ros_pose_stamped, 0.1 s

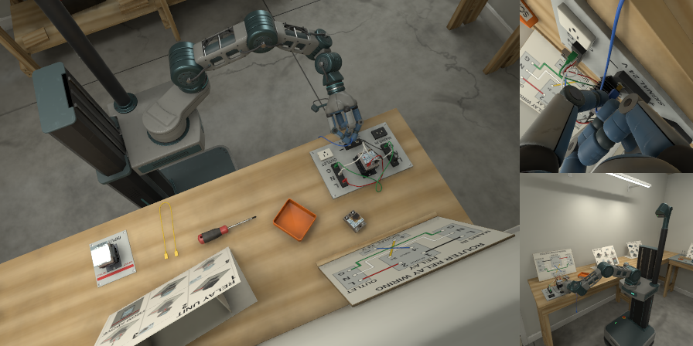R 624 -308 919, -7 -88 -47, 100 -6 -3, 0, tips 0 -9 157, -23 0 98, 0 10 156, 12 0 135. Base. Camera 201 -740 1996, 8 38 -92, 92 -38 -7
pose: {position: {x: 0.6240, y: -0.3081, z: 0.9192}, orientation: {x: 0.619, y: 0.593, z: -0.384, w: 0.342}}
gripper: {position: 0.0001}
thumb: {thumb_x: 0.0000, thumb_y: -0.0092, thumb_z: 0.1571}
index: {index_x: -0.0228, index_y: 0.0000, index_z: 0.0980}
middle: {middle_x: 0.0000, middle_y: 0.0099, middle_z: 0.1555}
ring: {ring_x: 0.0121, ring_y: 0.0000, ring_z: 0.1352}
base: {forward: 0.0000, left: 0.0000, turn_left: 0.000}

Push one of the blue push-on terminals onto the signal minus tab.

pose: {position: {x: 0.6242, y: -0.3082, z: 0.9188}, orientation: {x: 0.619, y: 0.593, z: -0.384, w: 0.342}}
gripper: {position: 0.0004}
thumb: {thumb_x: 0.0000, thumb_y: 0.0021, thumb_z: 0.1507}
index: {index_x: -0.0234, index_y: 0.0000, index_z: 0.0989}
middle: {middle_x: 0.0000, middle_y: -0.0019, middle_z: 0.1489}
ring: {ring_x: 0.0138, ring_y: 0.0000, ring_z: 0.1341}
